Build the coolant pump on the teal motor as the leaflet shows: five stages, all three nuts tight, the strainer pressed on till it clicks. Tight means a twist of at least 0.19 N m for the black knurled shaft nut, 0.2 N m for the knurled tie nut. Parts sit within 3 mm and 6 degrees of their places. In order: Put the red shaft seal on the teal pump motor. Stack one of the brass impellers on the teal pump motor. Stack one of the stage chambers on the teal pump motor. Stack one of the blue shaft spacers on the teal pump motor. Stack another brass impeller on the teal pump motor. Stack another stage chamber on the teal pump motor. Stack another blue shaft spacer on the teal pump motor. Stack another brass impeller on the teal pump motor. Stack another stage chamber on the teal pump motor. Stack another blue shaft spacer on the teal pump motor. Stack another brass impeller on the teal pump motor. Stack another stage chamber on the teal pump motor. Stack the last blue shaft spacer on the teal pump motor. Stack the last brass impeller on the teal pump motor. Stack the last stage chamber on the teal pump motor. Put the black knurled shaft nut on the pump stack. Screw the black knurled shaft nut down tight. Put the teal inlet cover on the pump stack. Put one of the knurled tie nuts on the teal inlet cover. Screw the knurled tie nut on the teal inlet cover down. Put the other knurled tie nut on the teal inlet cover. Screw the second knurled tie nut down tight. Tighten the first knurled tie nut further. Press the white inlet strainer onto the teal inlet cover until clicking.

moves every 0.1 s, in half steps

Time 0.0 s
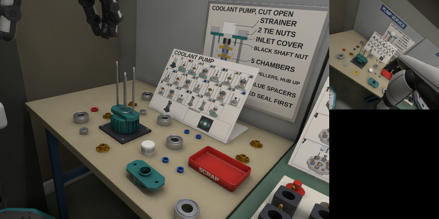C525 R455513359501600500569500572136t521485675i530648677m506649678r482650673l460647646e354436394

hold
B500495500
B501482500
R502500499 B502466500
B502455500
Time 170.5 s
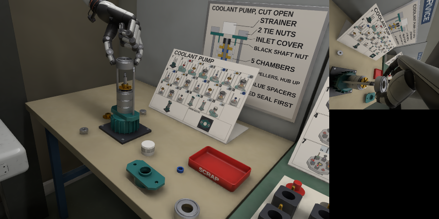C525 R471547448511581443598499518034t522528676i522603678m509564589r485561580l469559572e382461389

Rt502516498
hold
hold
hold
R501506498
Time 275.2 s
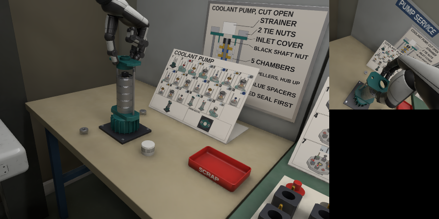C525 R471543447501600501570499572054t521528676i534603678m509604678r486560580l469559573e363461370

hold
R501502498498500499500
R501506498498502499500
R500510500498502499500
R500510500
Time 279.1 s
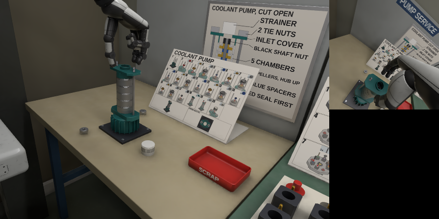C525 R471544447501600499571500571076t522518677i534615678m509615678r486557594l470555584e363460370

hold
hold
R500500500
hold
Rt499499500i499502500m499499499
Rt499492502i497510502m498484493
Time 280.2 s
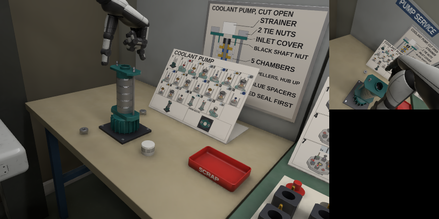C525 R471543447501600499571500571096t522487675i523645678m508562614r486557594l470555584e363461370

Rm500500492
Rm500501494
hold
R500496500t500508502i499500500
R502484501t500513502i499494500
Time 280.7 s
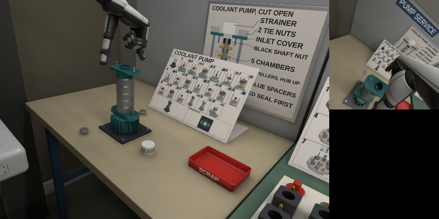C525 R471543447501600499570500571095t522486676i522642678m508562606r486557594l470555584e363461370

R506472502500498500500t500515501i500491500
R515472504500490500500t500511500i500492499
R523478508500480500500t499509500
R530486512499472502500t500511500i500495499
R538488514499466502500t500510500i500490500
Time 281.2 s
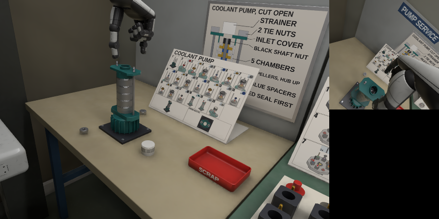C525 R476537449501600499560500580068t521506677i521629678m508562606r486557594l470555584e369460373

R541490517502464501500t500509500i500489500
R543490518502464501500t500509500i500489500
R543490518502464501500t500509497i500489494
R542492520502464501500t500508493i500488487
R539498519502464501500t500508487i502488480
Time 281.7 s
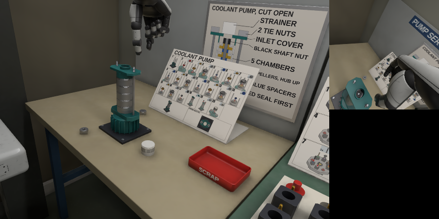C525 R487534454501600499529500596042t522522674i522608671m508562606r486557594l470555584e387461382

R534504519500464500500t501507485i502489485
R529512522499464502500t500503492i501497493
R524520525501464502500t501506491i500497499
R518534527502464501500i500497500
R508548531502464501500
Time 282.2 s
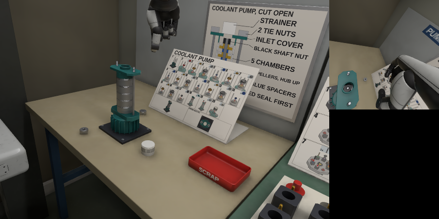C525 R495539461501600500494500600026t523533656i524598657m509562605r486557594l470555584e407467389

R495568536500464500500t501502499
R485584540500464500500t501502500
R481592540499464502500t500502500
R481592540502464501500t500502500
R483592541502464501500
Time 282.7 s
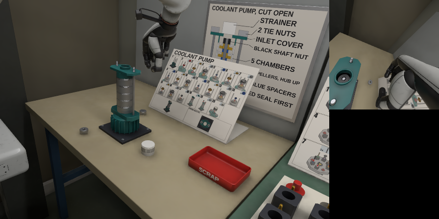C525 R493562472501600500459501591022t524536655i524597657m509562605r486557594l470555584e420475399

R480594542502464501500
R483594541500466500500
R481590539500466500500
R485576531502470501500
R490564520502478501500
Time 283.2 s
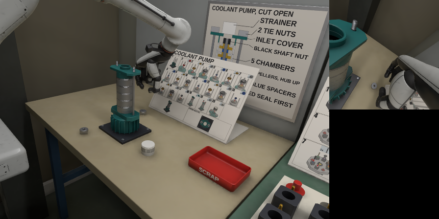C525 R488587483500600500432500573021t524536655i524597657m509562605r486557594l470555584e431489411

R493566513
R496572507500498500500
R498564501
R499544498502500499500
R499520498
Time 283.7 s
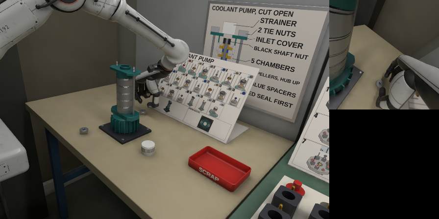C525 R487604486500600500428500570021t524536655i524597657m509562605r486557594l470555584e436497415

hold
hold
hold
hold
R496504501
R491512504
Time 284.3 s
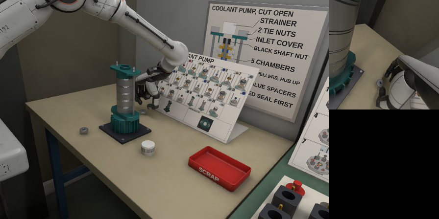C525 R487605486500600500428500570021t524536655i524597657m509562605r486557594l470555584e436497415

R490520506
R492522506
R495520503
R496516499
R498508499
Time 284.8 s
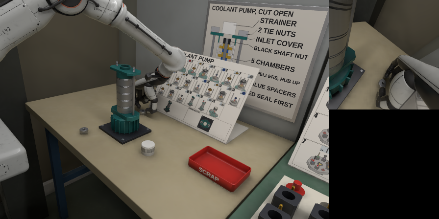C525 R486610487500600500428500570021t524536655i524597657m509562605r486557594l470555584e436499417

R498502499
hold
hold
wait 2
Rt501505500i501495500
hold
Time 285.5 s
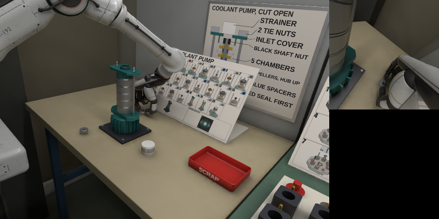C525 R486611487500600500428500570018t524539655i524594657m509562605r486557594l470555584e436499417

Ri501495500
Rt500502500i500495500
Ri500495500
Rt500502500i500494500
Rt500503500i501494500
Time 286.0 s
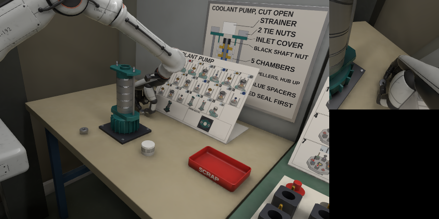C525 R486611487500600500428500570010t525543655i525587657m509562605r486557594l470555584e436499417

Rt500504500i501494500
Rt500502499i500497498r500500499
Rt501507496i501492495m500500496r500501496l501501497
Rt501512494i502488493r500500496l501501496
Rt502514494i503487493m500500495r500500496
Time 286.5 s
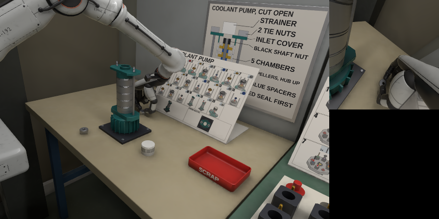C525 R485611487500600500429500570010t524542655i525586657m509562602r486557590l470556581e436499417

Rt502516494i503486494m500500495r500500496l501501496
Ri502486493r500500496
Rm500500496r500501496l500501497
Rm500500496r500501496l500500497
Rm500500496r500501496l500501497
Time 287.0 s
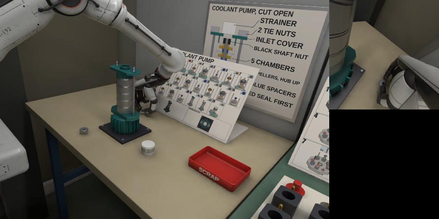C525 R486611487500600500429500570010t524543655i525586657m509562594r486558584l470558576e436499417

R500490500m500500496r499501496l500501497
R500474500m500501496l500501497
R498456499r499502498l500501498
R499444498
R499436498m500501499r500502499
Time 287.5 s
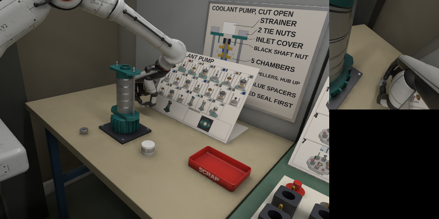C525 R486601487500600501428500570010t524543656i525586657m509563590r485560580l469559573e434495415

R499434498
R500436500
R500436500
R498436499
R497436497
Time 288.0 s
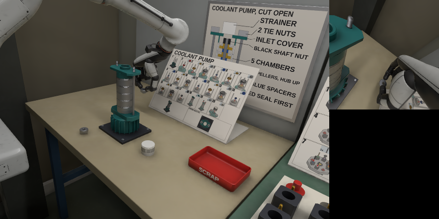C525 R485584487501600501428500570011t524543656i525586657m509564589r486561580l469559572e430490413

R495430495500504500500
R492418490500508500500
R486406482499512502500
R481400472499516502500
R472404459498516501500
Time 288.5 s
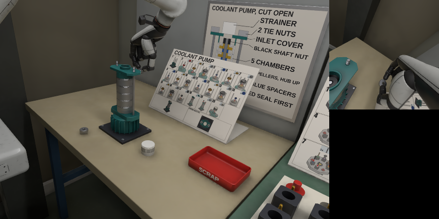C525 R482560482501600501436500577011t524543656i525586657m509564589r486561580l469559572e422480406

R461416446498516499500
R452430433500514500500
R445440425499512502500
R442450421499512502500
R442456422497512503500
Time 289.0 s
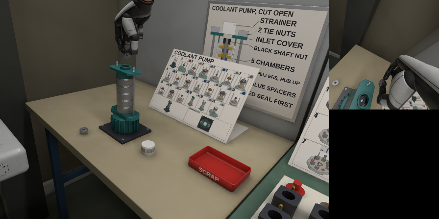C525 R468543463502600502447499585011t524543656i525586657m509564589r486561580l469559572e401465391

R455474436497508503500
R473506462
R490522485
hold
R501502498498500501500
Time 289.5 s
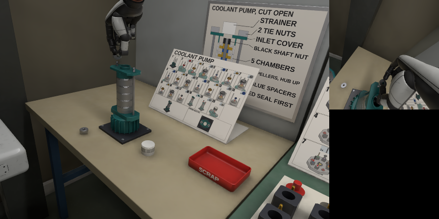C525 R463544456500600501449499586011t524543656i525586657m509564589r486561580l469559572e393462385

hold
hold
R498504499
R498510499
R499514498
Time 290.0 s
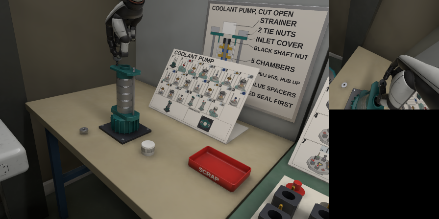C525 R463546456500600500449500586011t524543656i525586657m509564589r486561580l469559572e394462385

R499516498
R499514498
R499510498
R499504498
hold
